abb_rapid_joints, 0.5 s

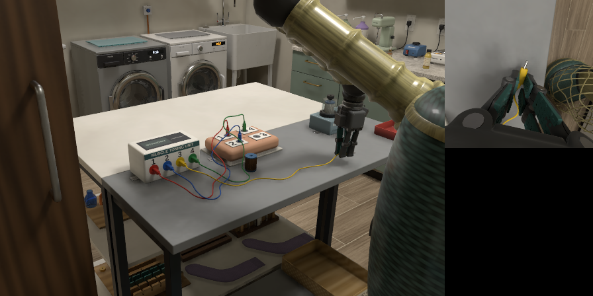R joints 125 -11 -65 133 74 -58 18, 413 -544 906, 3 3 -100, -79 61 0, 11. Torso joints 570. Base. Camera 82 774 1478, 48 -78 -40, -85 -52 0
MoveAbsJ [124.7,-10.5,-65.1,132.5,74.3,-58.0,17.7], vmax, fine, tool0;
g_MoveTo 10.7;
Set_torso [569.9];
Set_base [0.0,0.0,0.0];

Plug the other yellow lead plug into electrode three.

MoveAbsJ [136.1,-12.6,-63.9,131.8,72.5,-73.0,28.2], vmax, fine, tool0;
g_MoveTo 0.0;
Set_base [0.1,0.0,0.0];
